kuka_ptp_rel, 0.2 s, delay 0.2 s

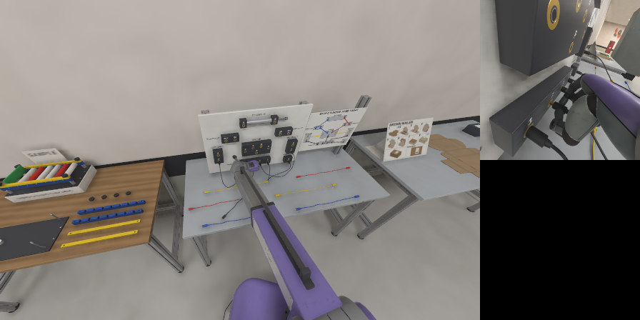R joints -29 73 259 -60 -59 121, 831 271 79, 48 4 -88, 50 -83 23, 0, tips 18 36 104, 19 58 103, 7 33 70, -8 29 64, -17 31 56. Torso joints 696. Base. Camera 36 190 920, 70 15 -70, 21 -98 0

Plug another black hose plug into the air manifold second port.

PTP_REL {A1 -0.01, A2 0.07, A3 4.8, A4 0.03, A5 -0.05, A6 -0.08}
